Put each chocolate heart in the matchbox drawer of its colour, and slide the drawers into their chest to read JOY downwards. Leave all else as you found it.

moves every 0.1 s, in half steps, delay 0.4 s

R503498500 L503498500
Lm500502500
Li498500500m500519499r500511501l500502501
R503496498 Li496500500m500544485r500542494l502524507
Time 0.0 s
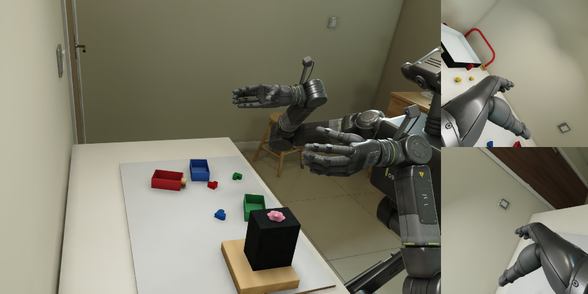C526 R530575505435501424424514564096t515488623i521606624m504606625r487607622l472604602e573634572 L559573430410497543543497590096t515512623i521394624m504394625r487393622l472396602e624633383

L503498498i495500500m502554462r502563467l506554496
Lm502540457r503550448l507560468
Li498500500m502517470l505537455
Ll501510465
Lm500501494l500500486
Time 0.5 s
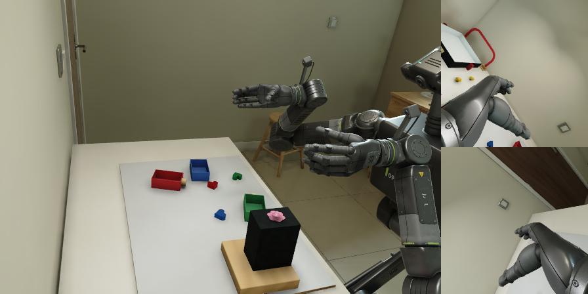C526 R530575505435501424424514564096t515488623i521606624m504606625r487607622l472604602e573634572 L559573430410497543543497590085t515512623i518395624m504429617r487424620l473412608e624633383

Li500501500m500500495r500499495l500499494
L503490500t500494501i500506501
L503476500t500489501i500511501
L503464500t500488501i500514501
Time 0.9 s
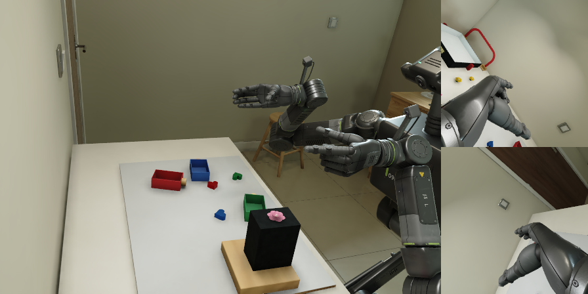C526 R530575505435501424425514564096t515488623i521606624m504606625r487607622l472604602e573634572 L559573430410497543543497590071t515512623i515395624m506457579r490461571l478462564e624633383

R503498500 L502460499t500487500i500514500
L503470498t500488500i500513500
L504484499t500487500i500513500
Lt500487500i500505500
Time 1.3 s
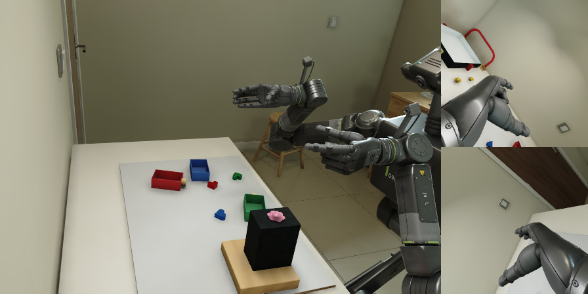C526 R530575505435501424425514564096t515488623i521606624m504606625r487607622l472604602e573634571 L559570430410497543543496590058t515504624i515404625m506457574r490460566l479461560e622630384

Li500505500
Lt500498500i500503500
Lt500498500
Lt500497500i500505500r500500499
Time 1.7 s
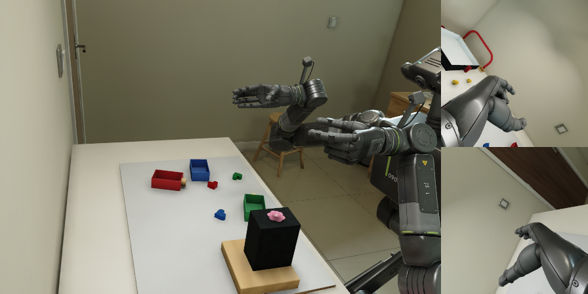C526 R530575505435501424425514564096t515488623i521606624m504606625r487607622l472604602e573634572 L559565430410497543543497590034t515488624i515421625m506457574r490460566l479461560e620627384

L503496498t501488498i501513498m500500497r500500497l500500498
L505496496t500497500i500503500m501500500r499500500l501500500
Lt499503500i499496500m500500501r500500501
L504498499t499506501l500500501
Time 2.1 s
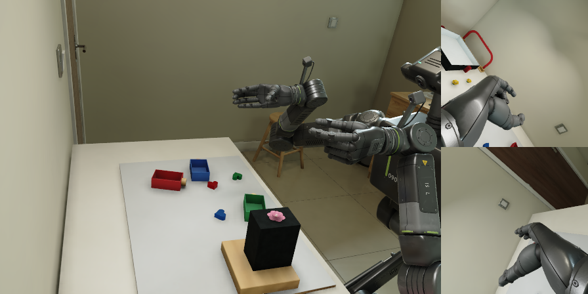C526 R530575505435501424425514564096t515488623i521606624m504606625r487607622l472604602e573634572 L559565430410497543543497590027t515482624i516425625m506457574r490460566l479461560e620627384

hold
hold
hold
B500495500
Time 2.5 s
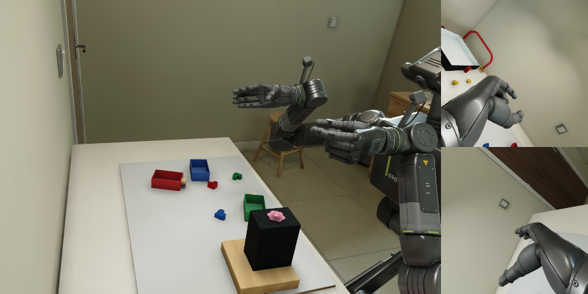C526 R530575505435501424425514564096t515488623i521606624m504606625r487607622l472604602e573634572 L559565430410497543543497590022t515479624i515428625m506457574r490460566l479461560e620627384

B501487500
B502478500
B503469500
B503461500
B503454500
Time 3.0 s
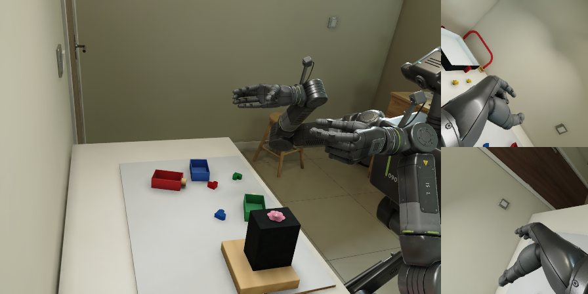C526 R530575505435501424425514564096t515488623i521606624m504606625r487607622l472604602e573634574 L559565430410497543543496590025t515481625i515426625m506457574r490460566l478461560e619627386

B504448499
B504442499
B504438499
B505433500
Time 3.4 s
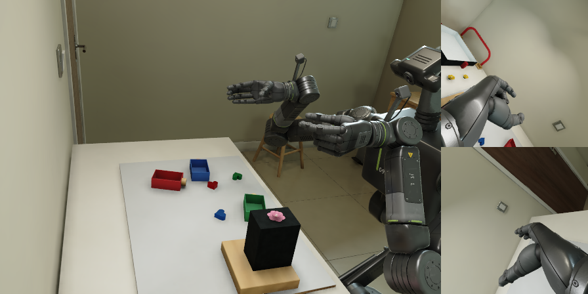C526 R524575518435501424425514564096t515488623i521606624m504606625r487607622l472604602e566634587 L553565443410497543543496590025t515481625i515426625m506457574r490460566l478461560e613627400

B505432500
B505431500
B505431499
B505433499
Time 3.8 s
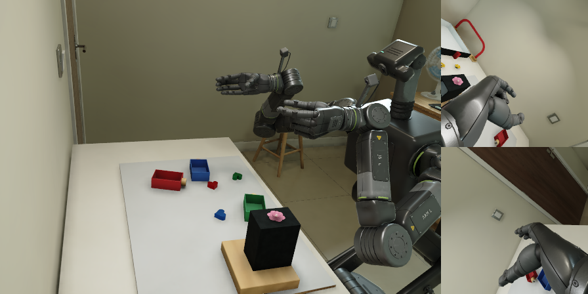C526 R514575541435501424425514564096t515488623i521606624m504606625r487607622l472604602e556634611 L543565465410497543543496590025t515481625i515426625m506457574r490460566l478461560e602627423

B505435500
B505438500
B505443500
B504449499
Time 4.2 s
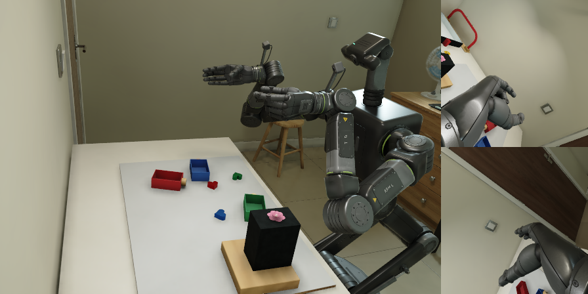C526 R502575568435501424425514564096t515488623i521606624m504606625r487607622l472604602e544634637 L531565492410497543543497590025t515481625i515426625m506457574r490460566l478461560e590627449

B503457500
B502464500
B502472500
B502480499
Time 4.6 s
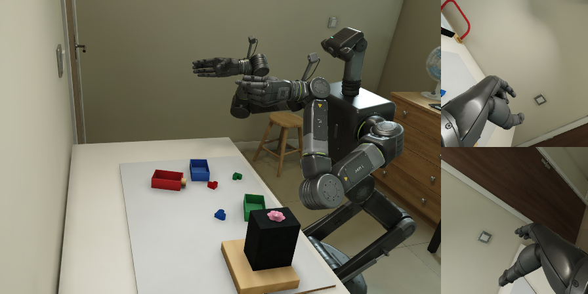C526 R491575591435501424425514564096t515488623i521606624m504606625r487607622l472604602e534634658 L520565515410497543543497590025t515481625i515426625m506457574r490460566l478461560e580627471

B501490500
hold
hold
hold
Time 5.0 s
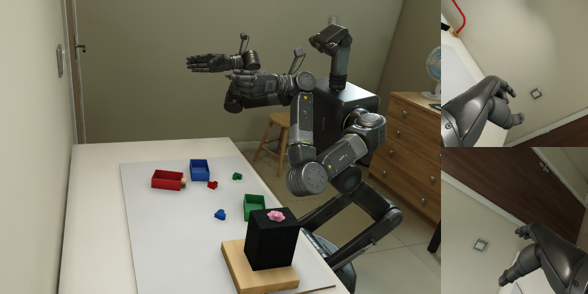C526 R486575603435501424425514564096t515488623i521606624m504606625r487607622l472604602e529633670 L515565528410497543543497590025t515481625i515426625m506457574r490460566l478461560e575627482

hold
hold
hold
hold
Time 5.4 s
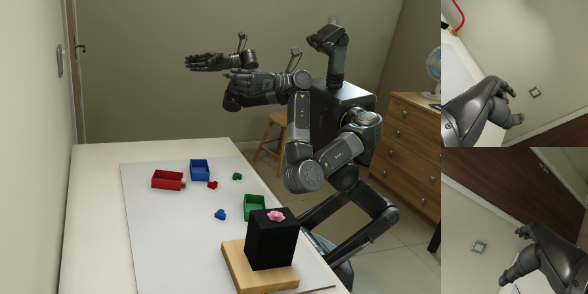C526 R485575604435501424425514564096t515488623i521606624m504606625r487607622l472604602e529634670 L514565528410497543543496590025t515481625i515426625m506457574r490460566l478461560e575627483

hold
L504508485481500484500
L503516473462500468500
L504520465453500460500
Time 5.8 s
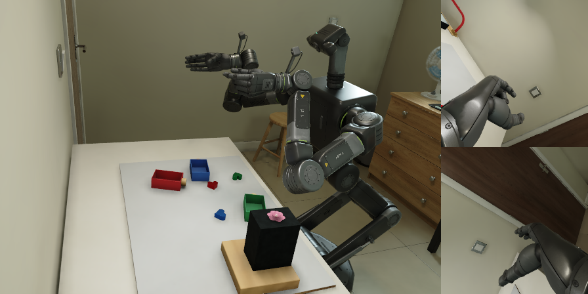C526 R485575605435501424425514564096t515488623i521606624m504606625r487607622l472604602e529634671 L514565529410497543543497590025t515481625i515426625m506457574r490460566l478461560e574627483

L504522465453502460500e522448459
L502524466453506460500e525448462
L501524464453508460500
L500528463452510461500
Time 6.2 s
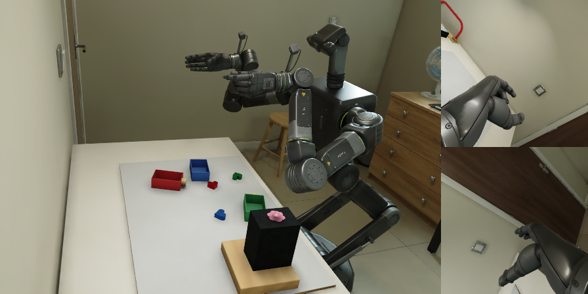C526 R485575604435501424425514564096t515488623i521606624m504606625r487607622l472604602e529634671 L514568526411517542543505590025t515481625i515426625m506457574r490460566l478461560e577621478

L501532460451514464500
L501540454450518469500
L501546447448522473500
L502552442447526479500
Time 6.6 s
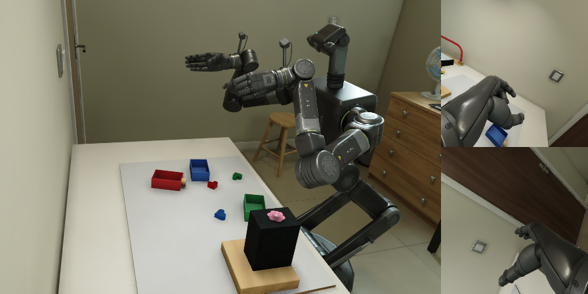C526 R485575604435501424425514564096t515488623i521606624m504606625r487607622l472604602e529634671 L514575518423554533551521584025t515481625i515426625m506457574r490460566l478461560e582612471

L502558439447528484500
L503564433449532490500
L505568432451536494500e600528457
L504570428450538497500
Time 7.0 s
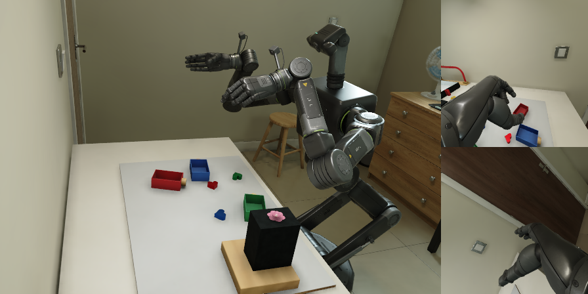C526 R485575604435501424425514564096t515488623i521606624m504606625r487607622l472604602e529634671 L515585508440578519567536565025t515481625i515426625m506457574r490460566l478461560e591611464

L505570429450538497500
L504570430452538493500
L504568430452536488500
L502566432453536483500
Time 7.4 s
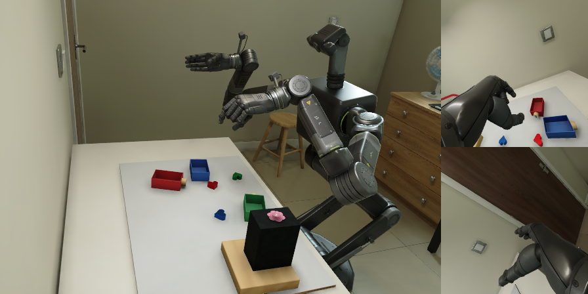C526 R485575604435501424425514564096t515488623i521606624m504606625r487607622l472604602e529634671 L515599494449586502581548532025t515481625i515426625m506457574r490460566l478461560e610617456

L503564436454534477500
L501560440456532470500
L499558444458530466500
L497560448461526464500
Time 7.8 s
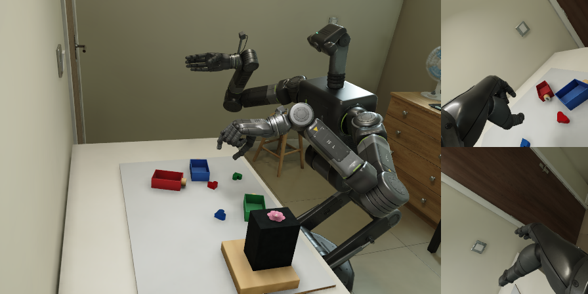C526 R485575604435501424425514564096t515488623i521606624m504606625r487607622l472604602e529634671 L516614478453587485588547494025t515481625i515426625m506457574r490460566l478461560e624618452

L497562452465522466500
L499558464475516476500
L498546477487510485500
L499526488
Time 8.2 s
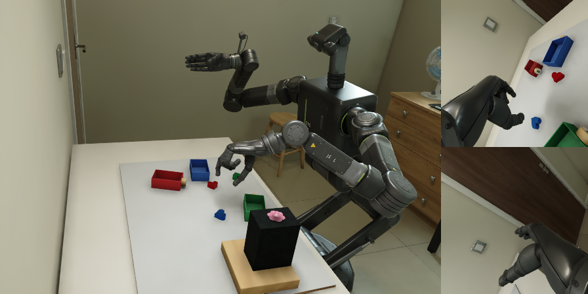C526 R485575604435501424425514564096t515488623i521606624m504606625r487607622l472604602e529634671 L516627465467589468591521463025t515481625i515426625m506457574r490460566l478461560e623616452

hold
L501498502498500501500
hold
hold
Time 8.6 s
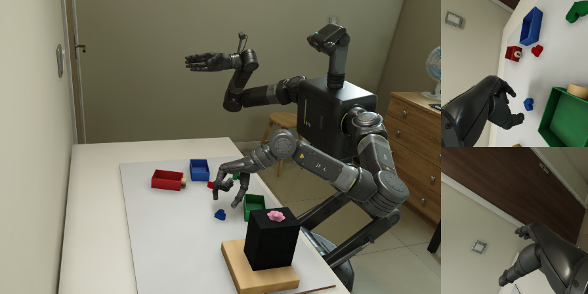C526 R485575604435501424425514564096t515488623i521606624m504606625r487607622l472604602e529634671 L516638458477588458588500452025t515481625i515426625m506457574r490460566l478461560e620618453

L500510500t500497499
L499524498t501492499i501505500m500500499r500500499l500500499
L498530497t500498500i500500501m500499500r499500500l501500500
L499526496t500495500i500505500m500500499r500500499l501500499
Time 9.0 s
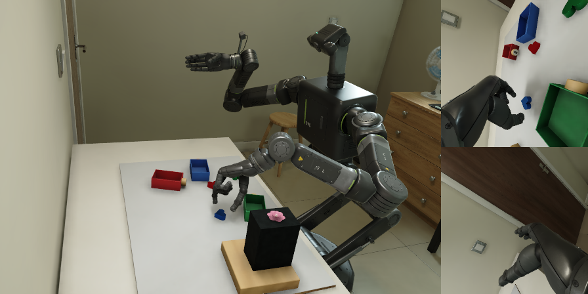C526 R485575604435501424425514564096t515488623i521606624m504606625r487607622l472604602e529634671 L516639458477587457588500452025t515481625i515426625m506457574r490460566l478461560e620618453

L498520497t500503500i500499500m500500501r500500501l500500501
L500516497
L499506498i500498500
L500500500
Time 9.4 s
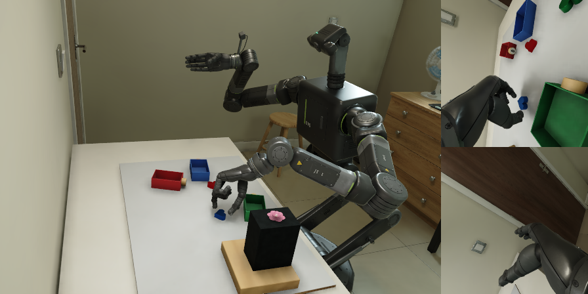C526 R485575604435501424425514564096t515488623i521606624m504606625r487607622l472604602e529634671 L515643457477587457588500452020t515477624i515427626m506456574r490460566l479461559e620620453

Ll501500500
hold
hold
hold
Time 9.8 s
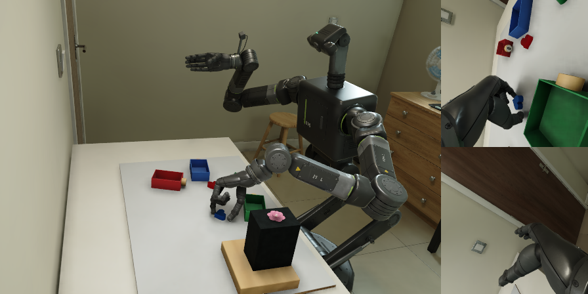C526 R485575604435501424425514564096t515488623i521606624m504606625r487607622l472604602e529634671 L515646456477587457588500452022t515479624i516427625m506457574r490460566l478461560e621620454

hold
L501498504
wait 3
Lt500496501i500504500
hold
Lt500496500i500505500
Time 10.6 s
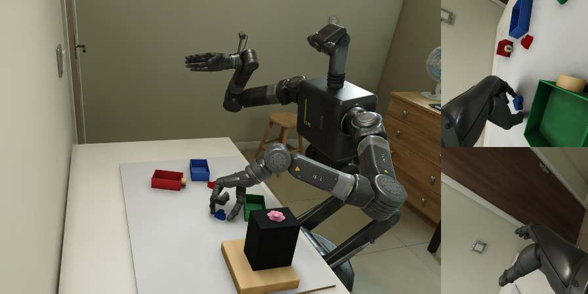C526 R485575604435501424425514564096t515488623i521606624m504606625r487607622l472604602e529634671 L514646457477587457588500452022t515479624i516427625m506457574r490460566l479461560e620621454

Lt500495500i499505500
Lt500495500i499505500
Lt500500499i500501500
Lt501496499i501505499m500500499r500500499l500500499
Lt501494498i501506498m500500497r500500497l500500497
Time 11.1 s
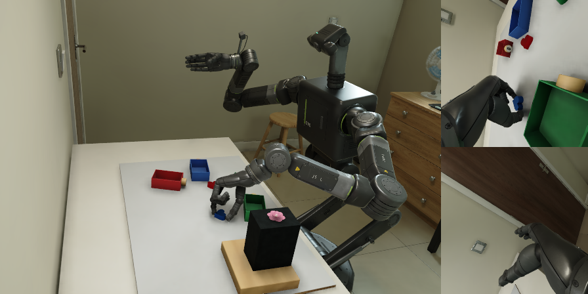C526 R485575604435501424425514564096t515488623i521606624m504606625r487607622l472604602e529634671 L514646456477587457588500452016t515475624i515432626m506457574r490460566l479461560e620621454

L500482503t500496499i500504499
L500456507t500495499i500504499m500500497r500500497l500500497
L493440528500506500500m500500497r500500497e477478499
L484444559502512499500m500500497r500499498l500499498
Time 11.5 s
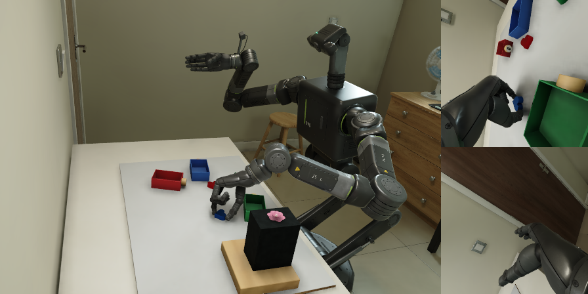C526 R485575604435501424425514564096t515488623i521606624m504606625r487607622l472604602e529634671 L514646456477587457588500452014t515474624i515433625m506456573r490460565l479461559e620621454

L474460586502518499500
L467472601503522498500
L464482608506526495500
L464484610508526494500
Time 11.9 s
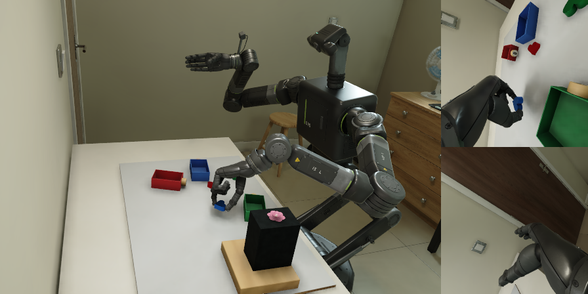C526 R485575604435501424425514564096t515488623i521606624m504606625r487607622l472604602e529634671 L513638462475588459586500449014t515474624i515433625m506456569r490460562l479460556e616617454

L464486610510526493500
L463484609510526490500
L464488603512524486500e425486543
L466490596515522484500
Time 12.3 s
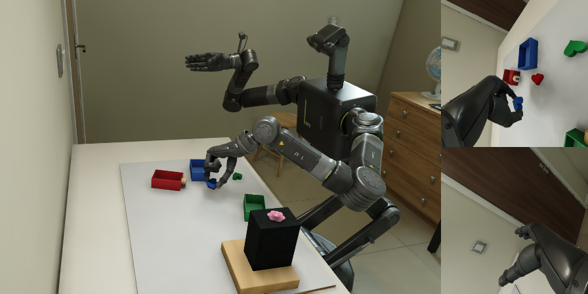C526 R485575604435501424425514564096t515488623i521606624m504606625r487607622l472604602e529634670 L505633483472590467576500435014t515474624i515433625m506456568r490459561l478460555e603618458

L474502576514518485500
L485522551510512490500
L493526525
L499516508502502499500
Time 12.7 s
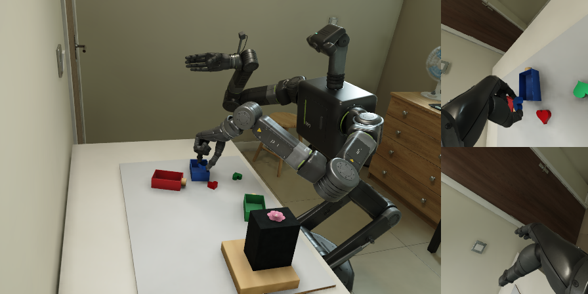C526 R485575604435501424425514564096t515488623i521606624m504606625r487607622l472604602e529634670 L497631505475595479564500423014t515474624i515433625m506456568r490459561l478460555e588615467

hold
L503498498
hold
hold
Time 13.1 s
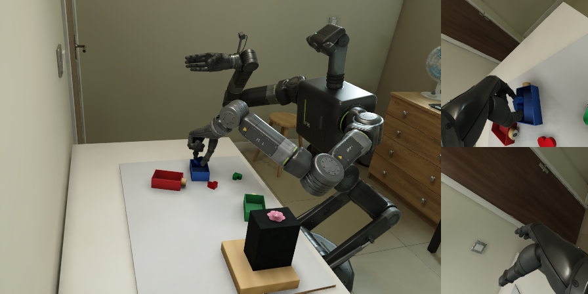C526 R485575604435501424425514564096t515488623i521606624m504606625r487607622l472604602e529634671 L495636512479597484560500420014t515474624i515433625m506456568r490459561l478460555e583617471

hold
hold
L503498498
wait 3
L500522500
L499546498
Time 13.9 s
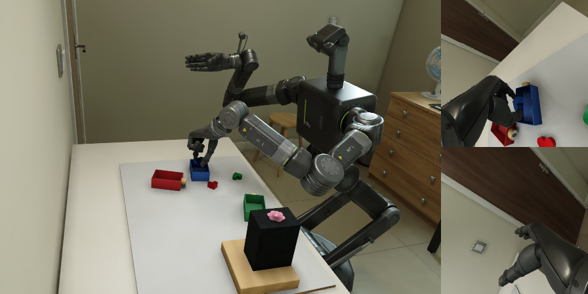C526 R485575604435501424425514564096t515488623i521606624m504606625r487607622l472604602e529634671 L495636512479597484559500420014t515474624i515433625m506456568r490459561l478460555e583617471

L500550497
L502534499
L503516500
hold
